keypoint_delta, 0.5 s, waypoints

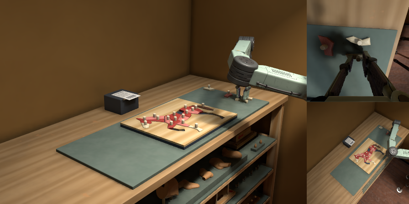R 425 570 1665, 1 100 -1, 80 -1 -61, 26. Base. Camera 617, 0 34 94, 100 0 0

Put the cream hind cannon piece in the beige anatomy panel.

R500501500520500484480500515 B500500500
